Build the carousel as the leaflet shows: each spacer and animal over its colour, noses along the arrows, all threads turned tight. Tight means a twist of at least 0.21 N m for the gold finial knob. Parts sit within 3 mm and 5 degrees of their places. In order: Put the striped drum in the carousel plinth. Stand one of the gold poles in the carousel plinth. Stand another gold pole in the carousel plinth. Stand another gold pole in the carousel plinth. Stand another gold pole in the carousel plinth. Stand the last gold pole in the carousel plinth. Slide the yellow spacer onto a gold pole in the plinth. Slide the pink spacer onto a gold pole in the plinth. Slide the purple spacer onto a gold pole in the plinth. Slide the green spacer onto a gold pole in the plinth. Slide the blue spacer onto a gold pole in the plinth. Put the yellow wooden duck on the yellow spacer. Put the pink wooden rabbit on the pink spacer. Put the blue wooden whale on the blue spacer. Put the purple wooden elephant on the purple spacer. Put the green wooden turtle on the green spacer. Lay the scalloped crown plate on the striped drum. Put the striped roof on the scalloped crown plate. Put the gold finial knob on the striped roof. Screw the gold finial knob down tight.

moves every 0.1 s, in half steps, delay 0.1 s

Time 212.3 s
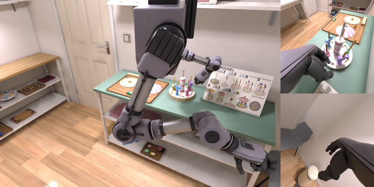C531 R592644356532592479593465487066t515507624i524590626m505586625r489540566l473537560e479626394 L614679587517583554586461532025t515473624i522433625m505433625r489460566l473463559e554606570

Rt500511500i499490500m500488500 L543494436504464456500
Rt500510500i499490500m500488500 L541492434502462458500
Rt500509500i499490500m500495500 L537490433498460460500
Rt500502500i499489500m500495500 L535488431494460460500
Rt500503500i499494500 L533486429490460460500
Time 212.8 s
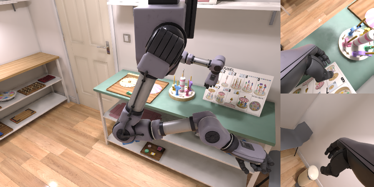C531 R592644356532592479593465487036t515522625i523575626m505571625r489540566l473537560e479626394 L625676569526572564548433556025t515473624i522433625m505433625r489460566l473463559e551611565

Ri500498499m500498499 L529486427488460461500
Rt500510498i500496499m500495499r500500498l500500498 L525482427483460463500
Rt500502500i500498500m500499500r500501500l500500499 L523482427481460465500
Rt500504499i500497500m500499500r500501500 L519480429477460467500
R500500500t500497501i500500501m500502501r500500501l500500501 L517478427473460469500
